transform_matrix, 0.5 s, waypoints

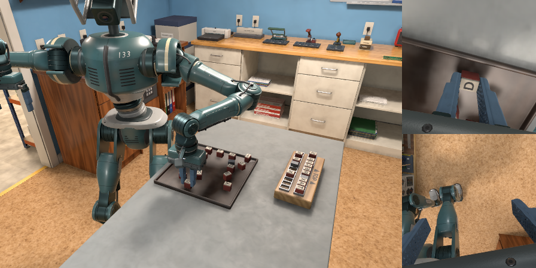R 271 -310 1076, 0 0 -100, 0 -100 0, 110. L 398 318 890, -1 1 -100, -34 -94 0, 23. Base. Camera 1123 431 1488, -86 -8 -50, -9 100 -1
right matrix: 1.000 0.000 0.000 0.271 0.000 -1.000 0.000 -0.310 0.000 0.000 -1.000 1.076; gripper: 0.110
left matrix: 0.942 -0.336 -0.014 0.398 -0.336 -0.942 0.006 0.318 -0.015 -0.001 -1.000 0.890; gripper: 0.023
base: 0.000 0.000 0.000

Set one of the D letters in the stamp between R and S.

left matrix: 0.953 -0.302 -0.012 0.398 -0.302 -0.953 0.006 0.323 -0.014 -0.002 -1.000 0.949; gripper: 0.014
